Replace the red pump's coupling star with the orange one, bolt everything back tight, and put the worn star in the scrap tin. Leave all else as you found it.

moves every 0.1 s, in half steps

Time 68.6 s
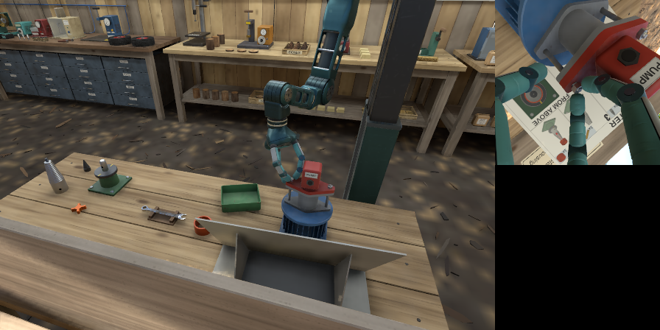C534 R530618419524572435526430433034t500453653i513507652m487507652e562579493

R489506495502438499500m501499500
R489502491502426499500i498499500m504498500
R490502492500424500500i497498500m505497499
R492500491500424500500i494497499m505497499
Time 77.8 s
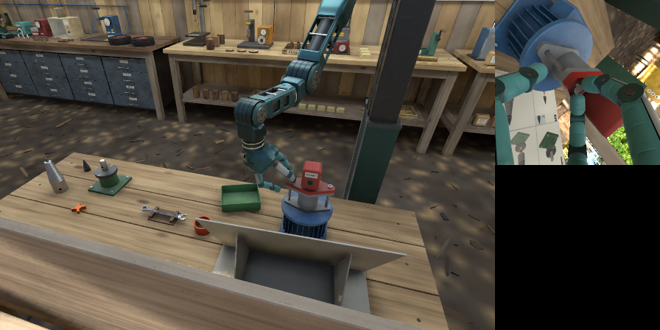C534 R529619416570571506571430506034t500453653i513507652m488507652e541557464

R502498489498430501500
R502490492499456503500
R501482497499492503500
R497488507500546500500i503502503m499501501
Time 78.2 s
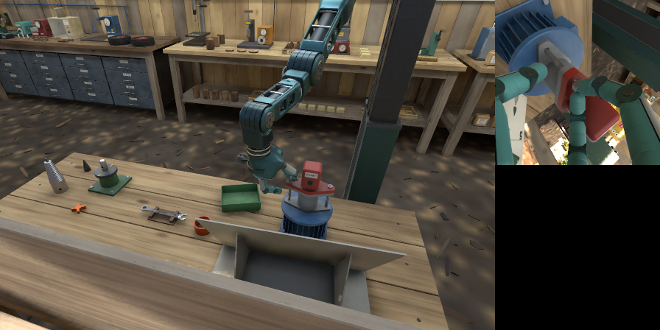C534 R528616415561572532564431533027t500453653i507504649m491505650e541551457

R498498516499592498500i508505506
R500500522499614498500i508505505
R503500522500616500500i503501501
R506500520502616499500
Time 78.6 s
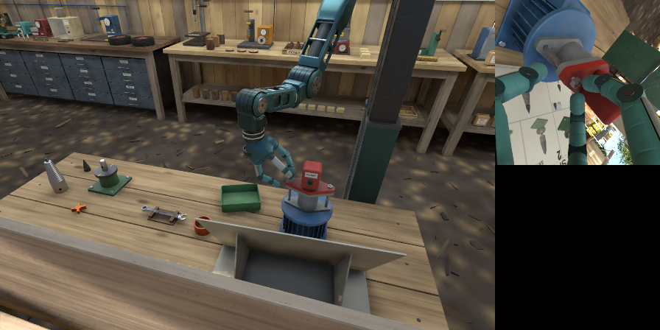C534 R528616417568572488571431489034t500453653i513508654m488507652e545567474

R511502517501616497500i499499499
R515504512501616497500
R514506510501606497500
R507512507499568498500
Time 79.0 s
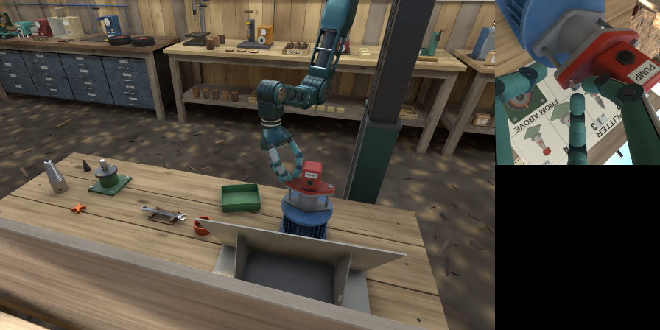C534 R530616418536572441538431439033t500453653i512507653m488507652e560578491

R501514502500520500500
R495510496502472499500
R491506494502438499500
R489504491502424499500i499499500m503498499
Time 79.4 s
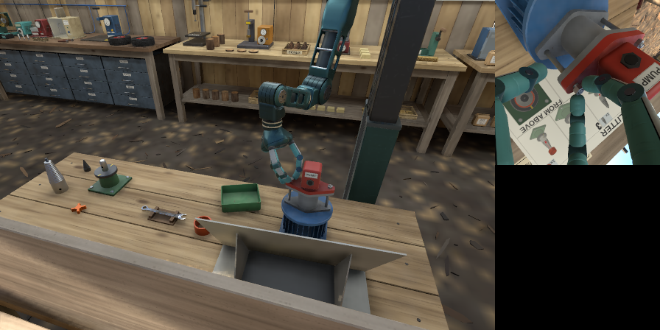C534 R530618418538572442539430440036t500453653i513508653m486508653e558577490

R490502492500424500500m505497499
R492498491500424500500i496498499m506496498
R494498492500424500500i493496497m506497498
R496500491500424500500i492495496
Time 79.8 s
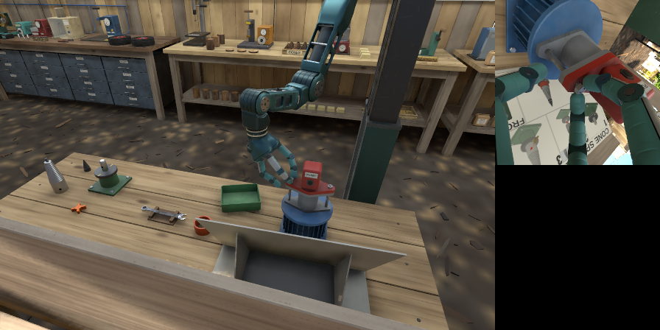C534 R529618417564571472565430470034t500453653i514508654m488507653e547569477

R498500489499424503500
R499500488499424503500
R501500490498424501500i498499499m499500500
R502500489500424500500i497498498m499501499
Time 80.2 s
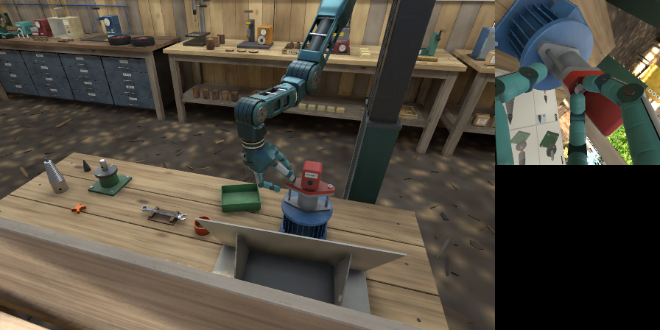C534 R529618416569572510571430511034t500453653i514508654m488507653e541558464

R503500491501430502500i495497497
R504490495498456501500i494496496m500500498
R502484499498484501500i492496495m501499498
R501488502i492495495m501499500
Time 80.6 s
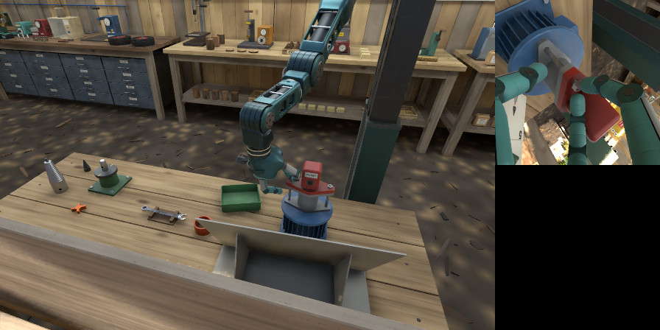C534 R529617415561572533563430534033t500453653i511506652m487507652e541550456

Ri498499499
Ri504502503
R500500500i505503504m500500501
Ri505503503
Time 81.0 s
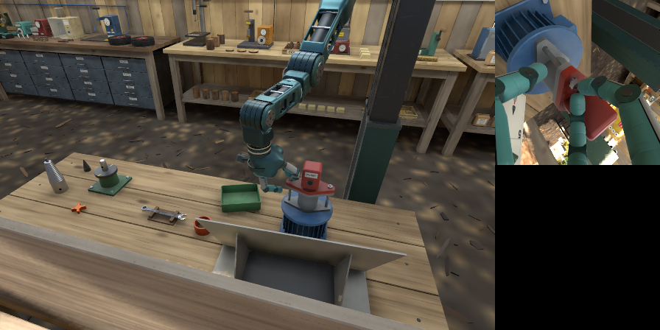C534 R529616415561572533564431534031t500453653i510506651m488507652e541551457

hold
hold
hold
hold
hold
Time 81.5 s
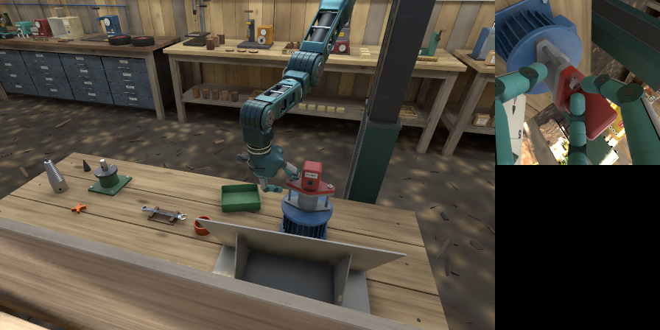C534 R529616415561572533564431534034t500453653i512507652m488507653e541551457

hold
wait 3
R497500507500548500500
R496500515500594500500
R496500522500614500500
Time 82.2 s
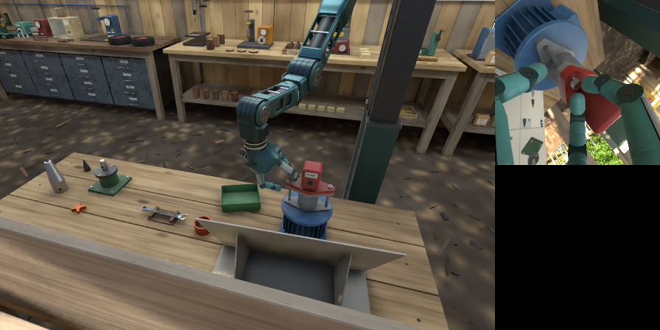C534 R529616416568572511571431511034t500453653i512507652m488507653e542558465

R500498522499616498500
R508500519501616497500
R512502514502614499500
R514504510502614499500
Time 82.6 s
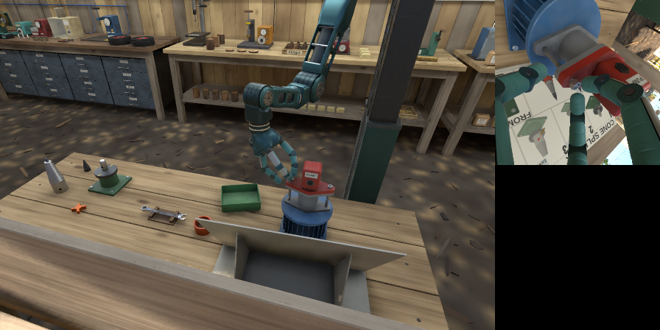C534 R529616418553572455555431453034t500453653i512507652m488507653e552574484

R513506508499608498500
R507510507499568498500
R499514503500520500500
R492510496502472499500
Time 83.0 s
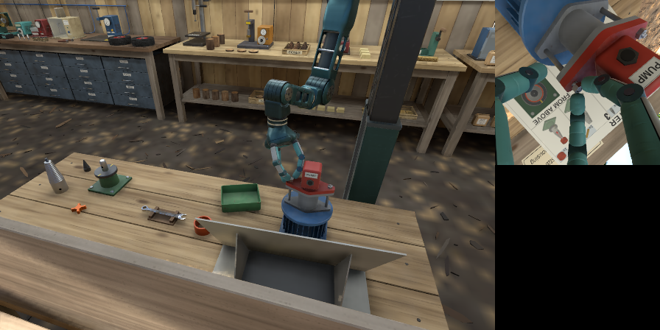C534 R530618419524572435526430433034t500453653i512507652m487507653e562579494

R490506492502438499500m501499499
R489502491500424500500i499499500m504498498
R492502491500424500500m505497498
R494500492500424500500i496498499m505497498
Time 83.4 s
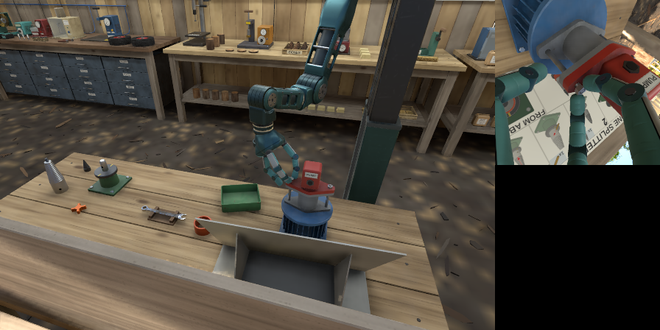C534 R529619418553572455555430453035t500453653i514508654m488507652e552574484

R494500492500424500500i494496498m505497498
R496500491500424500500i492495496
R498500489501424502500i491495495
R501500490499424503500
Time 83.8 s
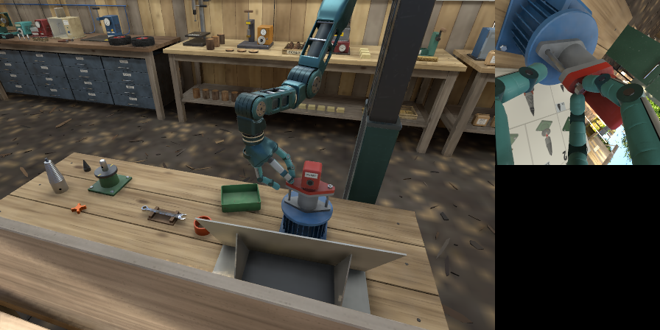C534 R528618417569571486570430485034t500453653i513508654m488507652e543564471

R502500489498424501500
R502500489500424500500i499499499m500500499
R503498491501430502500i498499499
R503490493499456503500i497498498m501500500
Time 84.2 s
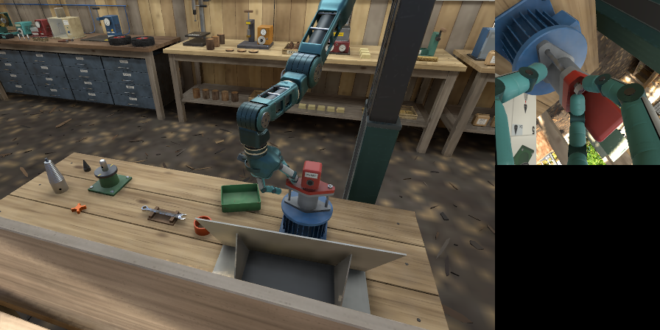C534 R529618416566571525567430525035t500453653i513508653m487507652e540551457

R500484500498492501500
R498488508500546500500i495497497
R497496517500590500500i499499500
R497500521499612498500i501501501
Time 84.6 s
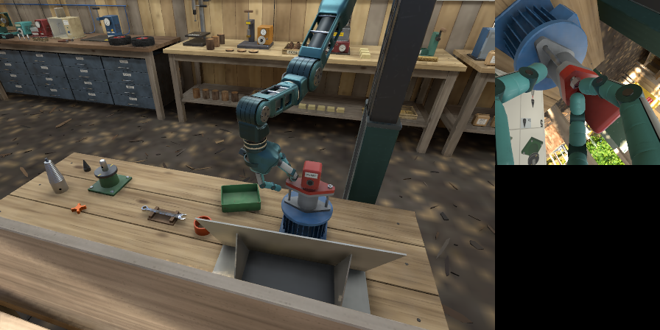C534 R529616415567572518570431518031t500453653i510506651m488507653e542558464

R502500521499616498500
R507500517502616499500i502501501
R512502514502616499500
R513504513501614497500
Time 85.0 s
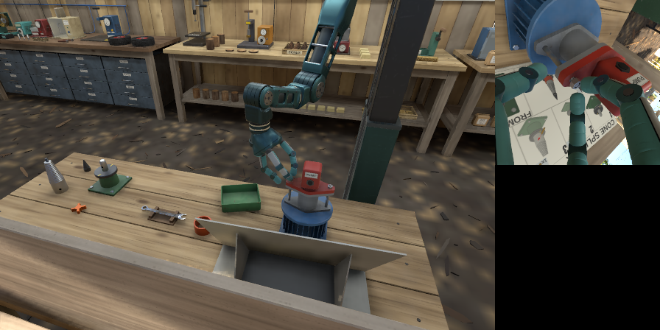C534 R529616418552572455555431453033t500453653i511507652m488507653e552574484

R514506510499606498500
R509510506500568500500
R501514502500520500500
R492510496501472497500
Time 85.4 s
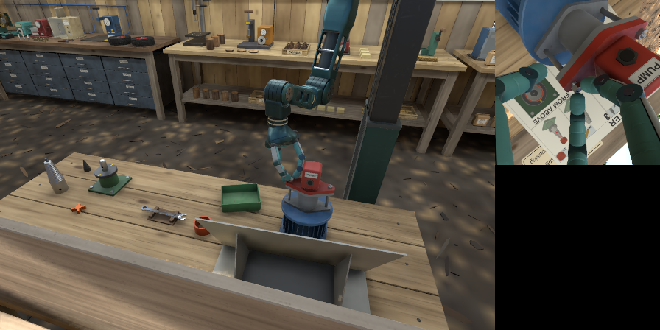C534 R530617419523572435526431433033t500453653i512507652m488507653e562579493

R488506493501438497500
R489504491502424499500m503498498
R490502492501424502500m504498498
R493500493500424500500i498499499m504497497
